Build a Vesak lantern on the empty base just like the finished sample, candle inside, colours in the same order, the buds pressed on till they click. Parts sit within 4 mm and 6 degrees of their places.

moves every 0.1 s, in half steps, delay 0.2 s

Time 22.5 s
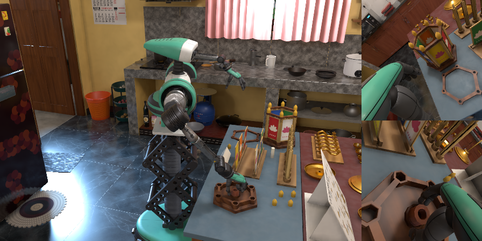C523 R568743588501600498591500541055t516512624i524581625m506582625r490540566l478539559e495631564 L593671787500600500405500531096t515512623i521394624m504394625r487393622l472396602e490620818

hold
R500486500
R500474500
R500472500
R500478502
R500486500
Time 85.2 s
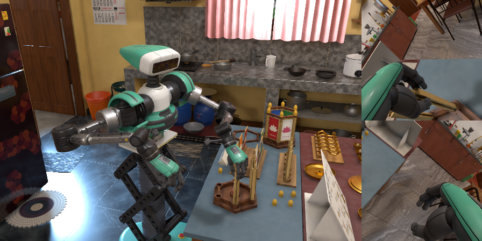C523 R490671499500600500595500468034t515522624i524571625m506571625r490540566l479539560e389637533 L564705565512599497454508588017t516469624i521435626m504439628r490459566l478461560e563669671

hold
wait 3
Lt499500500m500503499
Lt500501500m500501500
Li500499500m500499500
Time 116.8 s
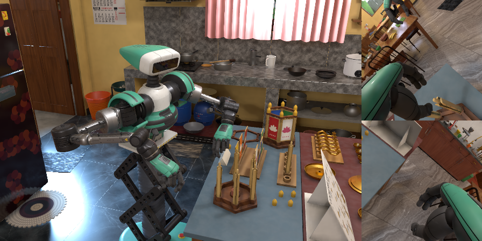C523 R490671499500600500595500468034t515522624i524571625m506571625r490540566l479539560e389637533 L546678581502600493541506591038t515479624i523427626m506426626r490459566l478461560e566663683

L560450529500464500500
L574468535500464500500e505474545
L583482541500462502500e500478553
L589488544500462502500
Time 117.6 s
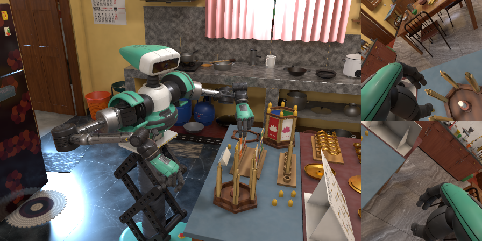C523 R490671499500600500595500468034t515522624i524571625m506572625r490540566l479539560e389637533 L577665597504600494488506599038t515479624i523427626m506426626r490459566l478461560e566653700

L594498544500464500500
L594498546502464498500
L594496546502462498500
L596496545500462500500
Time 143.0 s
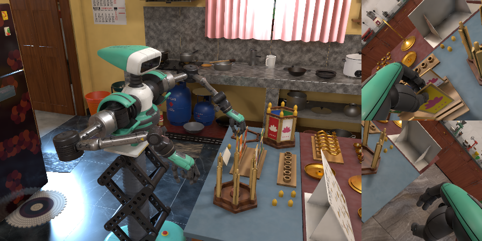C523 R504671509500600500600500494034t515522624i524571625m506571625r490540566l479539560e397636515 L576688650505600498408505539000t516457623i521442625m505444623r490460566l478461559e516629737

L463426426500494500500
L457436419500494500500e535454439
L454444414500494500500
L454448412500494500500
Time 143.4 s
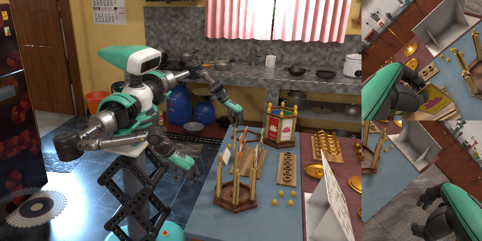C523 R504671509500600500600500494034t515522624i524571625m506571625r490540566l479539560e397637515 L570671636505600498407505535000t516457623i521442625m505444623r490460566l478461559e523621727

L455450410498494502500
L455450410498494502500e521458412
L455452410500494500500e514454407
L453450410500494500500e508460402
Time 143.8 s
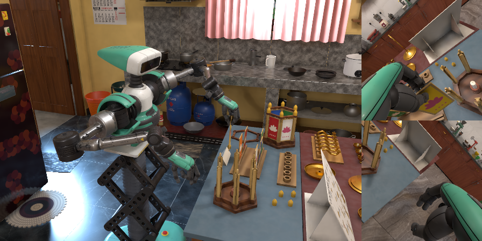C523 R504671509500600500600500494034t515522624i524571625m506571625r490540566l479539560e397637515 L560660617504600497405505531000t516457623i521442625m505444623r490460566l478461559e530612709

L453456410498494500500e502466405
L456470417498494500500e497474411
L467502436e498490431
L480530457498498500500e501504454
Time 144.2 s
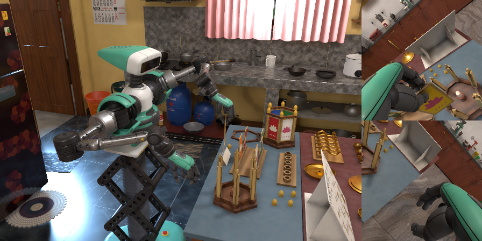C523 R504671508500600500600500494034t515522624i524571625m506571625r490540566l479539560e397637515 L551650598504600497404505526000t516457623i521442625m505444623r490460566l478461559e531605689

L491542480
L497536495
L500520500
hold
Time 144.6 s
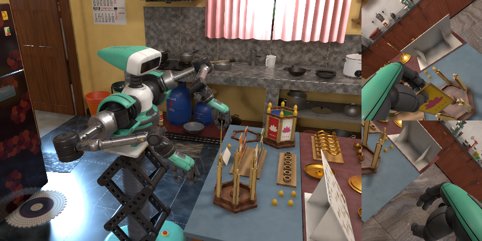C523 R504671508500600500600500494034t515522624i524571625m506571625r490540566l479539560e397637515 L547656590504600497403505525000t516457623i521442625m505444623r490460566l478461559e531607682

hold
hold
L498506502
L498512500
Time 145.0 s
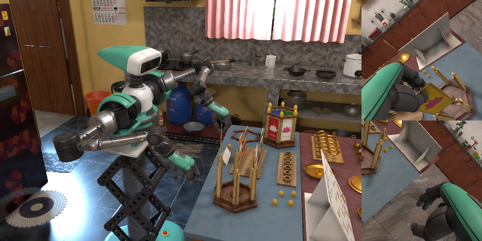C523 R504671509500600500600500494034t515522624i524571625m506571625r490540566l479539560e397637515 L547658589505600496403505525000t516457623i521442625m505444623r490460566l478461559e531607682

L498518500
L498522500
L500526500
L500524500
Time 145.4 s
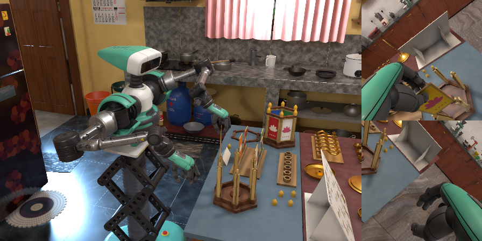C523 R504671509500600500600500494034t515522624i524571625m506572625r490540566l479539560e397637515 L547661589504600497403505525000t516457623i521442625m505444623r490460566l478461559e532609682

L500522500
L500518502
L500512502
hold
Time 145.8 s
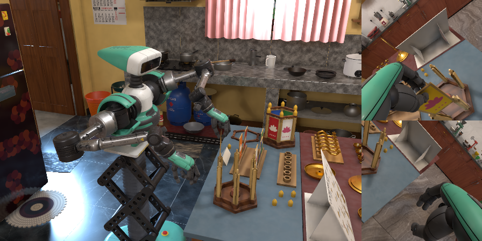C523 R504671509500600500600500494034t515522624i524571625m506572625r490540566l479539560e397637515 L547666589505600497403505525000t516457623i521442625m505444623r490460566l478461559e533611682

hold
hold
L498518500
L498538500e503508494
L498560500
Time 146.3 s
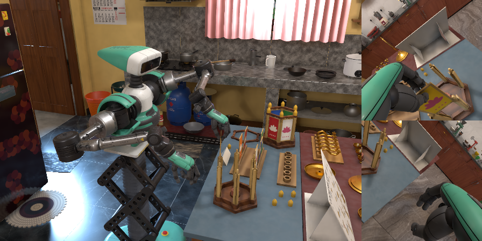C523 R504671509500600500600500494034t515522624i524571625m506572625r490540566l479539560e397637515 L547667589505600496403505525000t516457623i521442625m505444623r490460566l478461559e533612682

L500572502
L500584502
L500586500e508536487
L498586500e505536482
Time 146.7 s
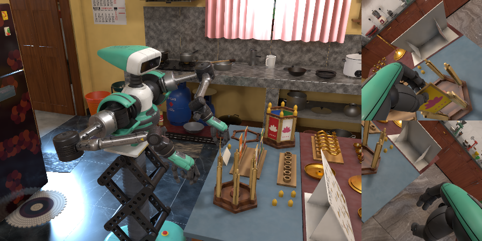C523 R504671509500600500600500494034t515522624i524571625m506571625r490540566l479539560e397636515 L547681590505600497403505525000t516457623i521442625m505444623r490460566l478461559e535617680

L498580500498500498500e505538482
L500564500e504532488
L500552502e502526488
L500538502
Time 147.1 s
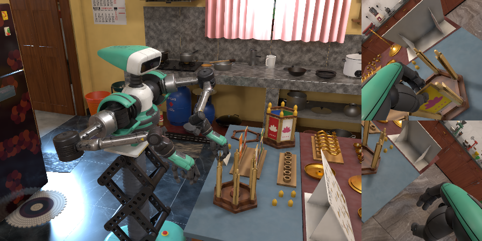C523 R504671508500600500600500494034t515522624i524571625m506571625r490540566l479539560e397637515 L547698589505600496403506525000t516457623i521442625m505444623r490460566l478461559e536625676

L500528500
L500516500
hold
hold
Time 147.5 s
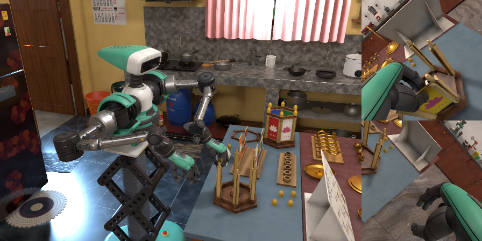C523 R504671509500600500600500494034t515522624i524571625m506571625r490540566l479539560e397636515 L547706589505600496403506525000t516457623i521442625m505444623r490460566l478461559e536628675

Lt499498499i500503499m500503499
Lt500499500i500501500m500501500
L500502500t500501500i500499500m500499500
Li500498500m500498500
Lt500501500i500498500m500498500
Lt500502500i500497500m500497500
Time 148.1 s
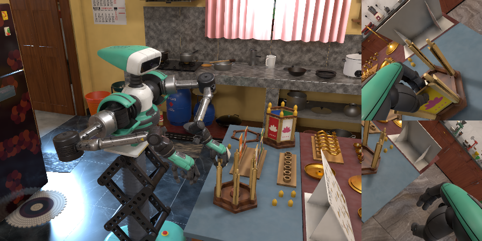C523 R504671509500600500600500494034t515522624i524571625m506571625r490540566l479539560e397636515 L547706589506600496403506525002t516459624i521441625m504443623r490460566l478461559e536628675

Lt500507500i500495500m500494500
Lt499509500i501496500m501494501
Lt499508501m501496502
Lt499505501i502500501m501499502
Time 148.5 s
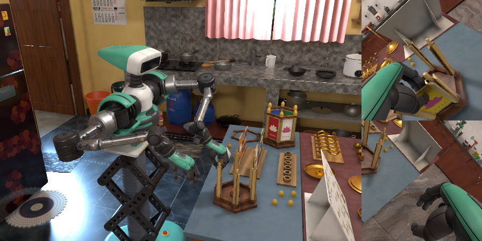C523 R504671509500600500600500494034t515522624i524571625m506571625r490540566l479539560e397636515 L547707589506600496403506525011t516463624i521437625m504438623r490460566l478461559e536628675

Lt500503500i501500500m501500501
Li501500500
Lt500501500
hold
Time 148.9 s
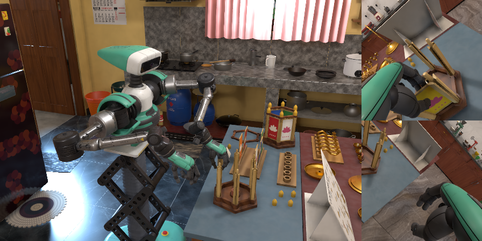C523 R504671509500600500600500494034t515522624i524571625m506571625r490540566l479539560e397636515 L547707589506600496403506525020t515470624i523436625m506436625r490460566l478461559e536628675

hold
L500482500t500502500i500498500m500498500
L500462500
L500442502
L500430502e496464512
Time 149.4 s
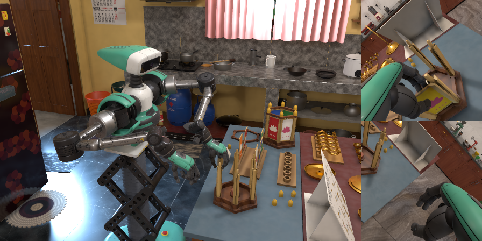C523 R504671509500600500600500494034t515522624i524571625m506571625r490540566l479539560e397636515 L547703589505600496403506525023t515472624i524434625m506434625r490460566l478461559e536627676

L505418507e493454521
L516414516502502500500
L537434540502504502500
L557468563
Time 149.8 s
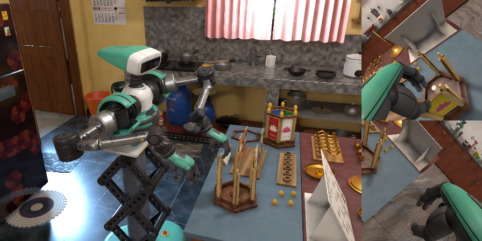C523 R504671508500600500600500494034t515522624i524571625m506572625r490540566l479539560e397636515 L548686591506600496403507525024t515473624i524434625m506434625r490460566l478461559e535618681

L570492575502504502500e496498584
L571508579502504502500
L571514577502504502500
L571516577502504502500
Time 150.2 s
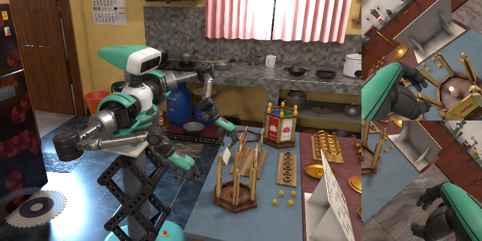C523 R504671509500600500600500494034t515522624i524571625m506571625r490540566l479539560e397636515 L561683606504600497404504528024t515473624i524434625m506434625r490460566l478461559e534618698

L571516577502504502500e484514566
L571518579502504502500e483514558
Re500502500 L571516577502504502500e482514554
L571518577502504502500e483516546
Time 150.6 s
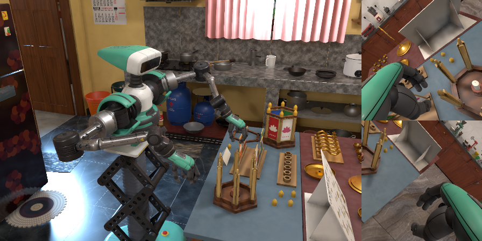C523 R504671509500600500600500494034t515522624i524571625m506571625r490540566l479539560e397636515 L576687623501600498405502531024t515473624i524434625m506434625r490460566l478461559e531621713

L571518577502504502500e481516544
L571512577502504500500e485514536
L569516577502504500500e488514528
L569518577502504502500e489512523
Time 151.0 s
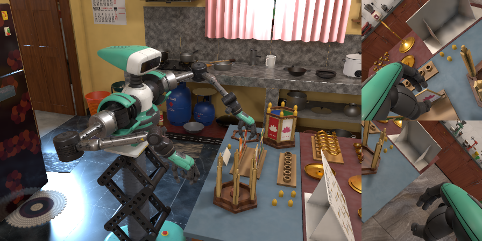C523 R504671509500600500600500494034t515522624i524571625m506571625r490540566l479539560e397637515 L590691640500600500406500534024t515473624i524434625m506434625r490460566l478461559e527625722

L571518577502504502500e494512513
L571516577502504502500e497512508
L568516575500504500500
L563520568500504500500
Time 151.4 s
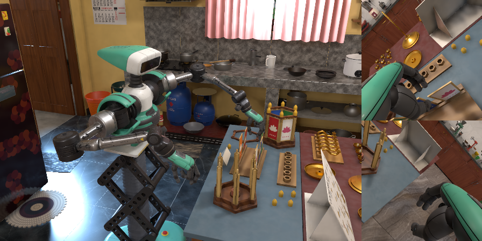C523 R504671509500600500600500494034t515522624i524571625m506571625r490540566l479539560e397637515 L605694657497600501407497537024t515473624i524434625m506434625r490460566l478461559e526627725

L549530554
L533538535502502500500
L517536519
L507530507
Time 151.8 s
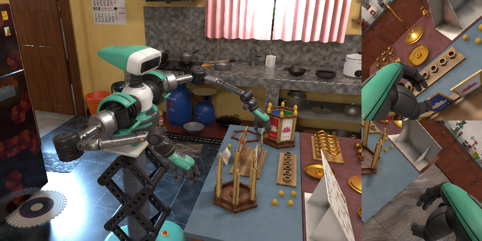C523 R504671509500600500600500494034t515522624i524571625m506571625r490540566l479539560e397637515 L615701669497600501408496540024t515473624i524434625m506434625r490460566l478461559e527632724

L502516500
L498506500
hold
hold
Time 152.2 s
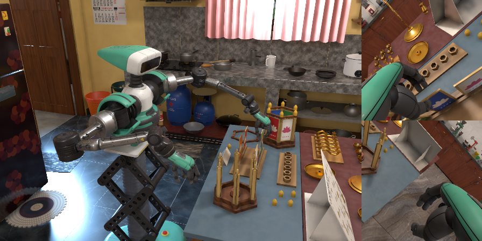C523 R504671509500600500600500494034t515522624i524571625m506571625r490540566l479539560e397637515 L616705670497600502408496540024t515473624i524434625m506434625r490460566l478461559e527634723

L500512500
L500528500498500502500
L500538500
L500540502
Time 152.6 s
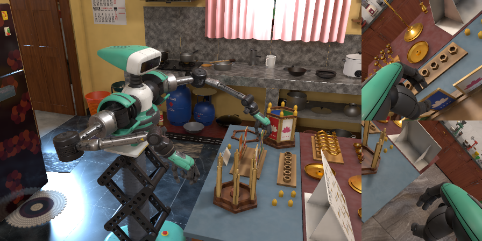C523 R504671509500600500600500494034t515522624i524571625m506571625r490540566l479539560e397637515 L616707670496600501408496540024t515473624i524434625m506434625r490460566l478461559e527635722

L500534500e505506491
L500524500
L500510500
hold
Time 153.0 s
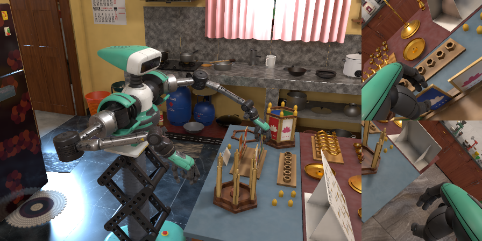C523 R504671509500600500600500494034t515522624i524571625m506571625r490540566l479539560e397637515 L616715670496600501408496540024t515473624i524434625m506434625r490460566l478461559e528637721

L500500500
hold
Lt500496500i499502500m499502500
Lm499504499
Lt500495500i499502500m499504499
Lt500495500i499502500m499504499
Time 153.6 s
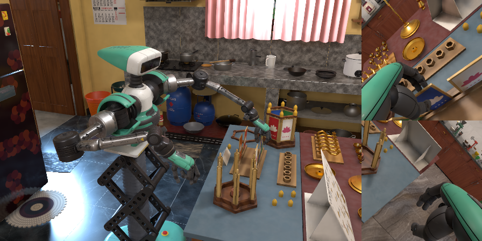C523 R504671509500600500600500494034t515522624i524571625m506572625r490540566l479539560e397637515 L616715670496600501408496540021t515471624i523435625m506435625r490460566l478461559e528637721

Lt501494500i499503500m499504499
Lt501494499
Lt501493499i500503499m499504499
Lt501493499i500504499m500504499
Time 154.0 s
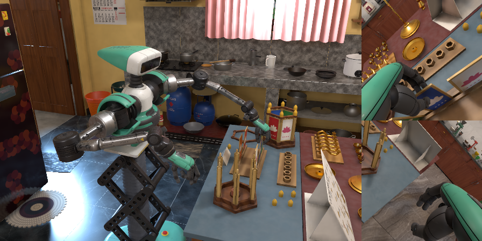C523 R504671509500600500600500494034t515522624i524571625m506571625r490540566l479539560e397637515 L616715670496600501408496540011t516465624i522438625m504440624r490460566l478461559e528637721

Lt501494499
Lt501494499i500503500m500504499
Lt501491497i499503499m500504498
Lt500490497i499503499
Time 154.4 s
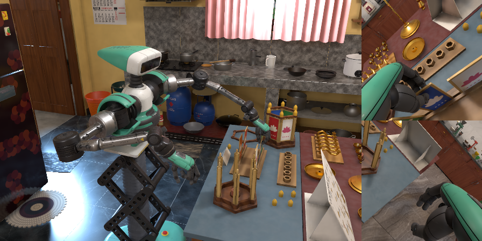C523 R504671509500600500600500494034t515522624i524571625m506571625r490540566l479539560e397637515 L616715670496600501408496540001t517458624i522442625m504443623r490460566l478461559e528637721

Li499504499m501504498
Lt500490496
L495496503499500496500t499491496
L489494504497500491500
L487484506496500489500
L487478504498500490500
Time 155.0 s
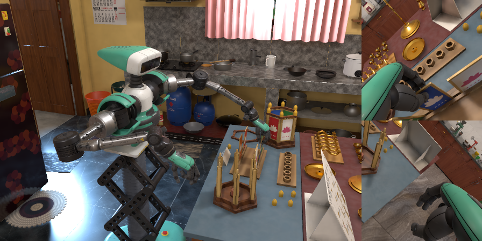C523 R504671508500600500600500494034t515522624i524571625m506571625r490540566l479539560e397637515 L616715670498600500408498540000t516457623i521442625m505443623r490460566l478461559e527637723

L493472503
L498470500
L500480500
hold
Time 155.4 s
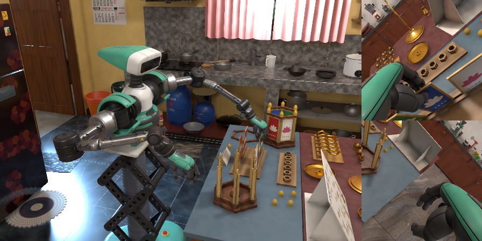C523 R504671509500600500600500494034t515522624i524571625m506571625r490540566l479539560e397637515 L614710671504600499408504540000t516457623i521442625m505443623r490460566l478461559e525635727

hold
L500482500
L500462500
L500440500
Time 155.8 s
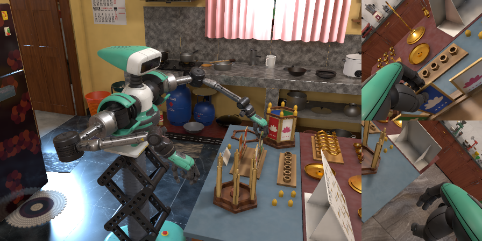C523 R504671509500600500600500494034t515522624i524571625m506571625r490540566l479539560e397637515 L614708671504600499408504540000t516457623i521442625m505443623r490460566l478461559e524634727

L498426500e490472511
L496412497500502500500
L493402493500504500500
L484400484500508500500
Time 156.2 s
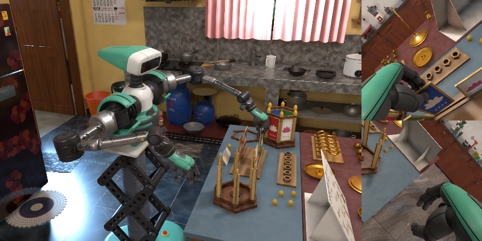C523 R504671509500600500600500494034t515522624i524571625m506571625r490540566l479539560e397637515 L614695671504600499408504540000t516457623i521442625m505443623r490460566l478461559e522629730

L476400474500510502500
L463410460500516502500e494472501
L453420449500522500500e494474501
L442438439500526500500e496480499
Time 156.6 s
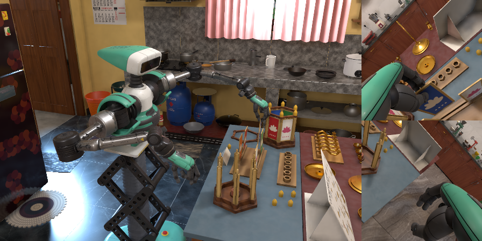C523 R504671509500600500600500494034t515522624i524571625m506571625r490540566l479539560e397637515 L610674666504600498411504545000t516457623i521442625m505443623r490460566l478461559e520624731

L435452434500528502500e501484494
L432464429498530502500e501486494
L430474425498532502500
L428480425498532502500
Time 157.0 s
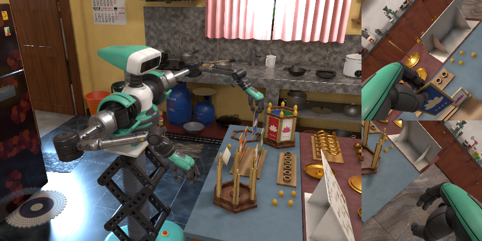C523 R504671509500600500600500494034t515522624i524571625m506571625r490540566l479539560e397637515 L598661653504600497421505562000t516457623i521442625m505443623r490460566l478461559e520620731

L428482425498532502500
L428480425498532502500
L428480425498532502500e514488474
L428480425498532502500e515484470
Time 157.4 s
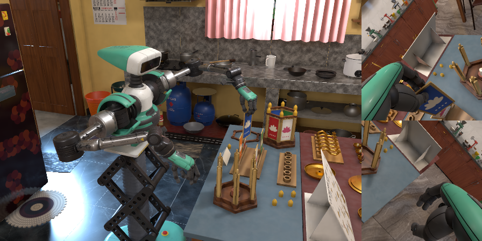C523 R504671509500600500600500494034t515522624i524571625m506571625r490540566l479539560e397637515 L583657636502600495438505578000t516457623i521442625m505443623r490460566l478461559e522619727

L428480425498532500500e515482466
L430480427498530500500
L435486434498528502500
L447504446498524502500
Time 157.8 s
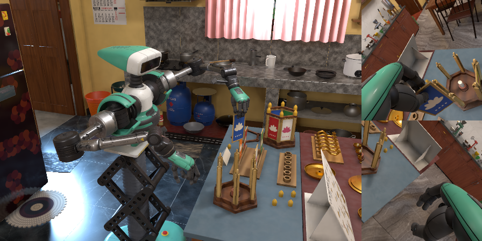C523 R504671509500600500600500494034t515522624i524571625m506571625r490540566l479539560e397637515 L568653619501600494458506591000t516457623i521442625m505443623r490460566l478461559e525615720

L463522460498518500500
L481528479
L493528493
L498518500500500500500
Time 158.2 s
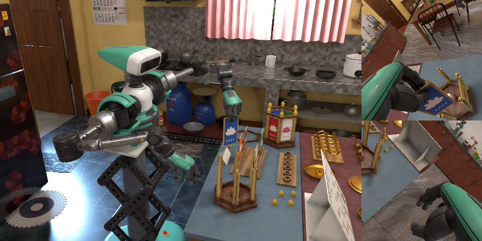C523 R504671508500600500600500494034t515522624i524571625m506571625r490540566l479539560e397637515 L558655609500600493473507596000t516457623i521442625m505443623r490460566l478461559e528616715

hold
hold
hold
L502506500498500502500
L502512502496500501500
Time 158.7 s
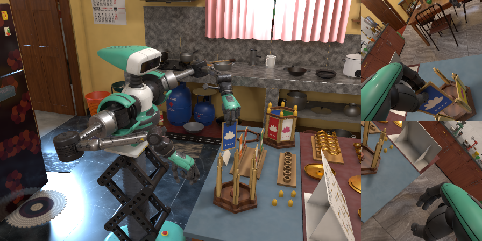C523 R504671509500600500600500494034t515522624i524571625m506571625r490540566l479539560e397637515 L558658608500600493473507596000t516457623i521442625m505443623r490460566l478461559e529617715

L502520502496500499500e497502510
L500522502e499504504
L500524500e499504504
L500522500e502508498
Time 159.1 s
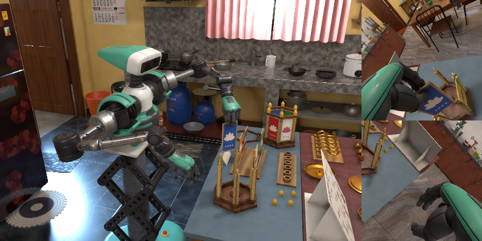C523 R504671509500600500600500494034t515522624i524571625m506572625r490540566l479539560e397637515 L558661608500600491473509596000t516457623i521442625m505443623r490460566l478461559e528618716

L500514500e502508498
Le500500500
hold
hold
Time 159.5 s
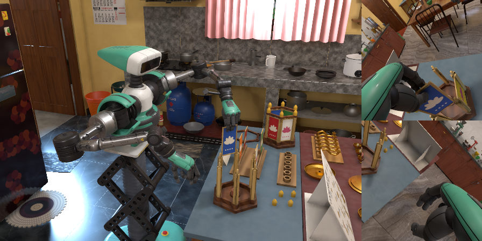C523 R504671509500600500600500494034t515522624i524571625m506571625r490540566l479539560e397637515 L558665608500600491473509596000t516457623i521442625m505443623r490460566l478461559e529619716

L500508500
L500514500
L500516500
L500514500
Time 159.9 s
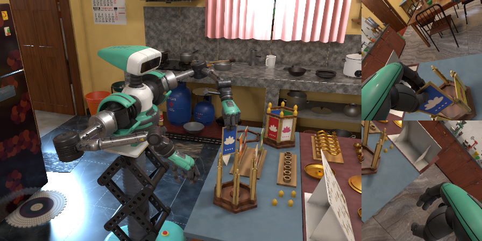C523 R504671509500600500600500494034t515522624i524571625m506571625r490540566l479539560e397637515 L558666608500600491473509596000t516457623i521442625m505443623r490460566l478461559e529620716

L500510502
hold
hold
hold
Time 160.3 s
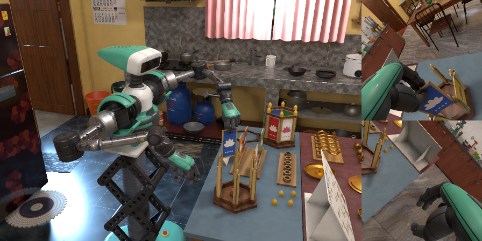C523 R504671509500600500600500494034t515522624i524571625m506571625r490540566l479539560e397637515 L558668608500600491473509596000t516457623i521442625m505443623r490460566l478461559e529621717

L498516498
L498538498
L500560500
L500574502498498500500
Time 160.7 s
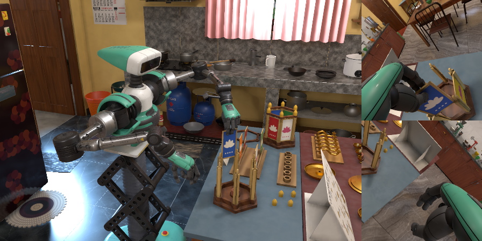C523 R504671509500600500600500494034t515522624i524571625m506572625r490540566l479539560e397637515 L558672608500600491473509596000t516457623i521442625m505443623r490460566l478461559e529622716

L500584500e504522499
L500586500
L500584500
L498582500
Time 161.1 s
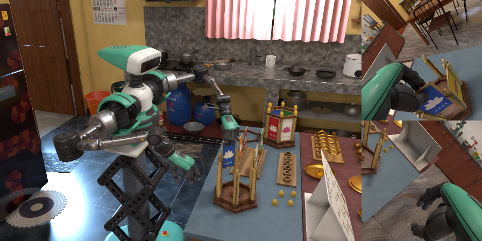C523 R504671509500600500600500494034t515522624i524571625m506572625r490540566l479539560e397636515 L558689608500600490472509596000t516457623i521442625m505443623r490460566l478461559e530627716

L500566500
L500550500
L500538502e503510494
L498530502e503504494
